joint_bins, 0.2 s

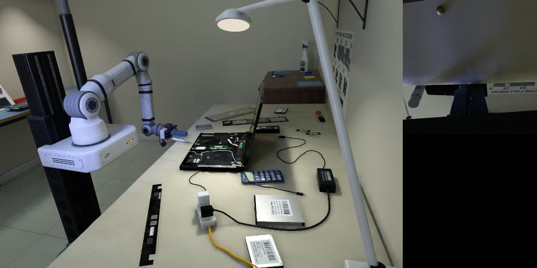R joints -85 66 119 -94 87 5, 317 380 14, 100 -2 -6, 2 100 -1, 4. Torso joints 454. Base. Camera 962 -798 505, -39 85 -35, 92 39 -9

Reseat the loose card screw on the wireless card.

131 124 130 126 128 126 15 128 128 128 128
